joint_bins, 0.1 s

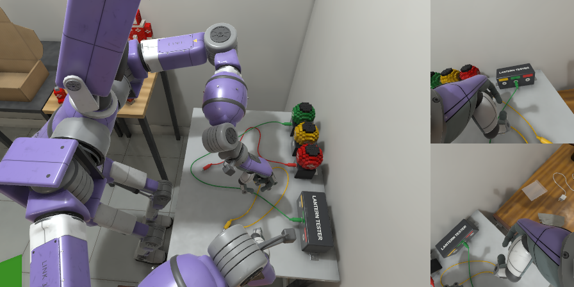R joints 123 71 -77 109 -86 85 -61, 508 -252 201, 9 73 -68, 30 -67 -68, 9, tips 18 29 106, 18 64 107, 7 43 74, -10 40 66. L joints 130 16 -104 110 -125 75 -54, 508 -83 109, 2 -33 -94, -96 -27 8, 9, tips 18 -30 107, 18 -64 108, 7 -43 74, -10 -40 66. Torso joints 344. Base. Camera 430 -422 823, -6 58 -81, 100 8 -2

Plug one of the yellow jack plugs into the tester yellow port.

128 128 128 128 128 128 128 26 128 128 128 128 128 128 128 128 128 128 128 128 126 128 128 127 126 110 106 24 128 128 128 128 128 128 128 128 128 128 128 128 128 128 128 128
